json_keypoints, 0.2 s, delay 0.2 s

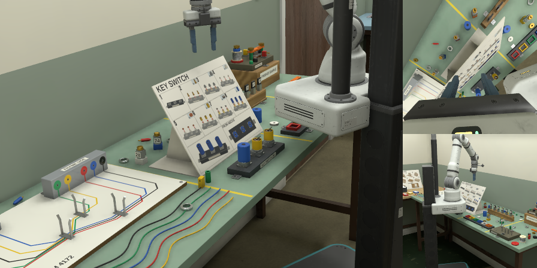R 335 337 328, -1 0 -100, -33 -94 1, 52. Base. Camera -1121 1277 683, 79 -50 -35, -55 -83 -6
{"arm": {"points": [336.3, 338.0, 448.3, 346.6, 371.6, 328.0, 322.5, 303.3, 328.6]}, "base": [0.0, 0.0, 0.000]}

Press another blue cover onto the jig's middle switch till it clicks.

{"arm": {"points": [426.2, 308.3, 422.2, 446.4, 337.8, 302.1, 404.9, 278.6, 302.3]}}
